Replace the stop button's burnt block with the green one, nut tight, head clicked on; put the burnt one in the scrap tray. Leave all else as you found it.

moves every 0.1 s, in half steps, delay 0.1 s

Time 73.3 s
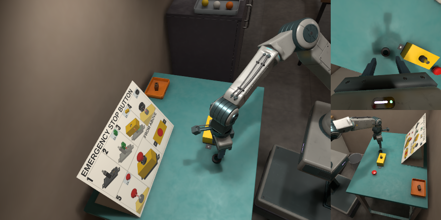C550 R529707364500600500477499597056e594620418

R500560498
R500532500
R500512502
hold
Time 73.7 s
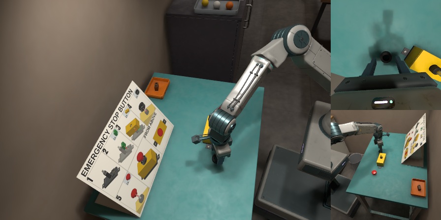C550 R529718363500600500476500597056e590625418

hold
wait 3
R500510502
R500522502
R500530500
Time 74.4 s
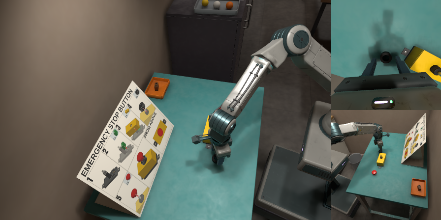C550 R529719363500600500476500597056e590625418

R500526500
R500516500
hold
R500500500
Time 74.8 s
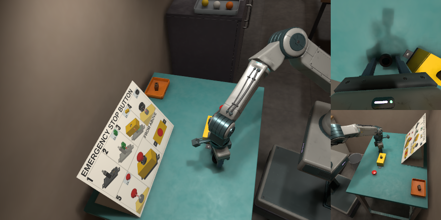C550 R529724363500600500476500597056e588627418

R500500500500500500460
R500500500500500500460
R500500500500500500460
R500498500500500500490
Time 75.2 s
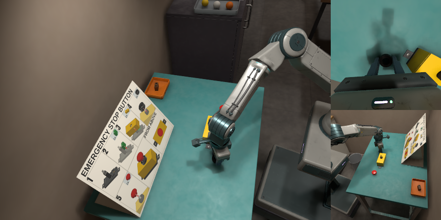C550 R529724363500600500476500597037e588628418

R500498500500500500490
R500500500500500500490
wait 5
R500474500
R500446500
R502412500e526470506
